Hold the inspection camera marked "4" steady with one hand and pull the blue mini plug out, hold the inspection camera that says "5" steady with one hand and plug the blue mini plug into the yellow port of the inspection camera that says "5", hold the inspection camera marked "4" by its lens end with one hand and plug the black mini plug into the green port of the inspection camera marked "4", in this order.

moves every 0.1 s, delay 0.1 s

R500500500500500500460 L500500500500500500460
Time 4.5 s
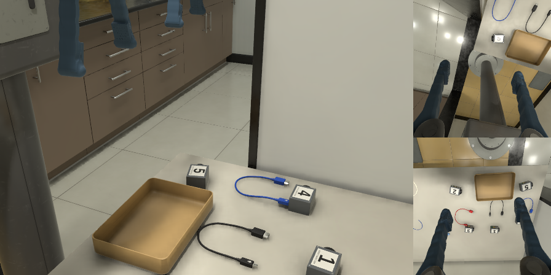C527 R466540383500600500529500596124e418491317 L491540453500600500472500404124e505494533

R503502501500504500460 L501502499500500500460
R508506503500509499460 L502505497499501499460
R516513506500518499500 L504510495499501498460
R524520509499527498460 L506514492498502497460
R531526511499536498480 L508518490498502496460
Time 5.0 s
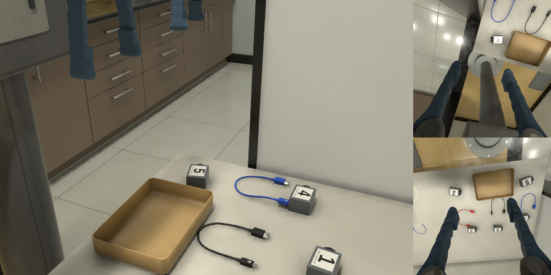C527 R470543384501600500544500590081e421493318 L492542452501600499471500404084e506496532

R536530513500542497500 L510523487497502495460
R539533514500546497500 L511528485497503495460
R540534515500547496500e530532518 L512531482497503494473
R541534515501548496500 L514534481496504493500
R541534515501548495500 L514535480496504493500
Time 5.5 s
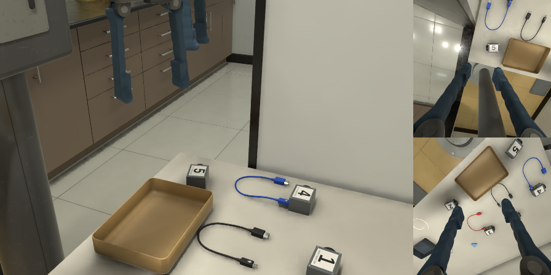C527 R485556389503600498588498548078e433503325 L497553445509600495467498406028e508501529

R541534515501548495500 L515536480496504493500
R541534515501548495500 L515536480496504492500
R541534515502548495500e523535525 L515537480496504492500
R541533515503548495500e522536526 L514537480496504492500
R541533515503548494500e520536528 L514537480496504492500
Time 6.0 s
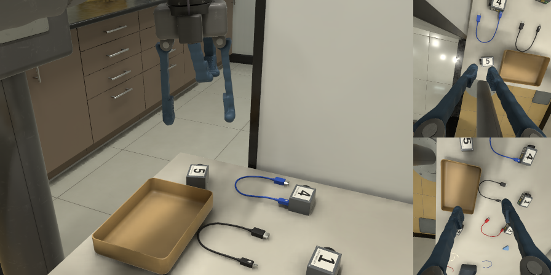C527 R502569395507600496598493484078e444516335 L503568437518598490462498408020e510508525

R541534515503548494500e519533529 L515536480496504492500
R540534515503547494500e518526529 L515536480496504492500
R541534515503547494500e517519530 L515536480496504492500
R541533514504547494500e516515531 L515536480496504492500
R541533515504548493500e516513532 L515536480496504492500
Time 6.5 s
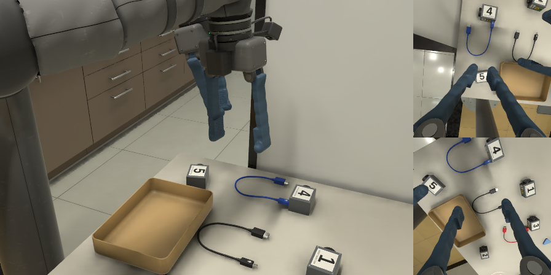C527 R518583401510599495567489427078e451526347 L509582429528595484456498410020e512517520

R541534515504548493500e515511534 L515536480497504492500
R541534515505548493500e515511537 L514535480497504492500
R541533514505547493500e514511539 L514533481497504492500
R541533514506547493500e513513543 L512531483497503493500
R540532514506545493500e512512545 L511527485497503493500
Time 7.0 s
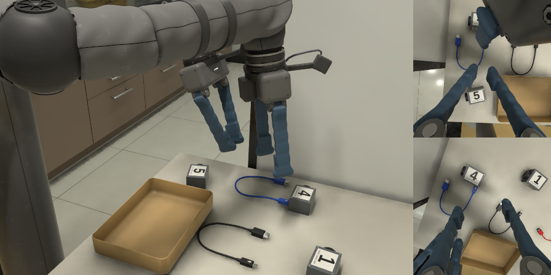C527 R534596407514599493507492401078e457530363 L515596421536591479452499412020e512525515

R538530514506543493500e510513547 L509523488498502494500
R532525511505536493500e507510542 L507518490498502495500
R525520509503528494500e505506535 L506513493
R516513505502519496500e503502523 L504509495499501498500
R509506503
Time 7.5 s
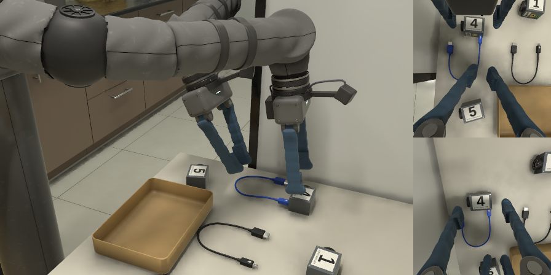C527 R546606411517598492460499408078e461534379 L518603418541588476450500414020e512530512

hold
R502500500 L500500499
hold
hold
R501502500
R502511500
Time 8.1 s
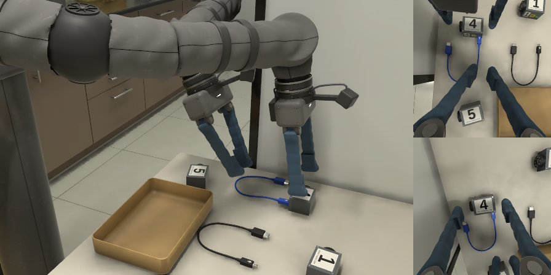C527 R547607412518598491457500410078e461534381 L518604417541588476449500414020e512531512

R503522500500499499500
R502530500
R501531500
R501522499
hold
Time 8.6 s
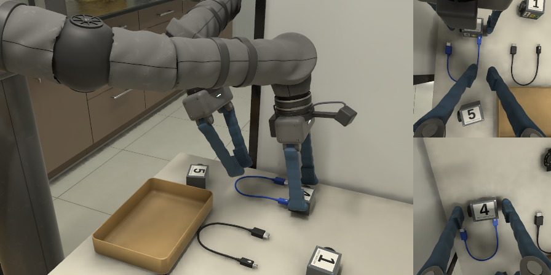C527 R548616412518598492457500410078e460539384 L518604417542588476449500414020e512531512

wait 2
R500501500
hold
R500500500500500500460
R500500500500500500460
R500500500500500500460
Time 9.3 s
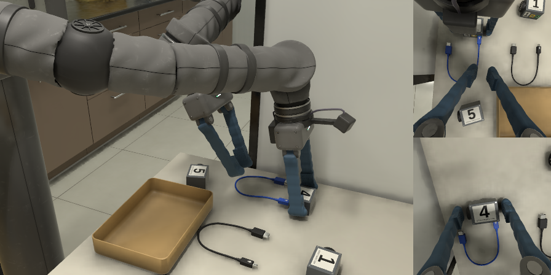C527 R548617411519598492457500410077e460539385 L518604417541588476449500414020e512531512

R500500500500500500460
R500500500500500500490
R500500500500500500490
R500500500500500500490
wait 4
R498497500500501500500
R493494501500502500500
R482493502500505500500
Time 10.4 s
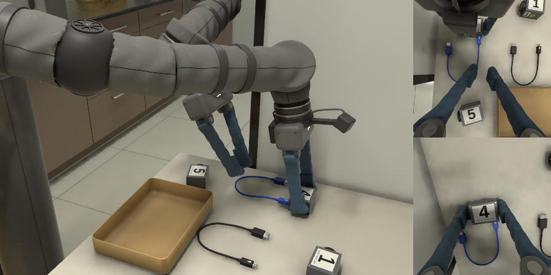C527 R548617411518598491457500410059e460539383 L518604417541588476449500414020e512531512

R472496503500507500500
R471501503500507501500
R477505502501505501500
R486505501501503501500
R493504500
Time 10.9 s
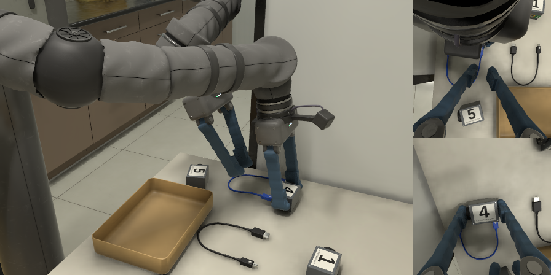C527 R539617413518598490450501413059e458541373 L518604417541588476449500414020e512531512

hold
hold
hold
R500500500500500500519
hold
hold
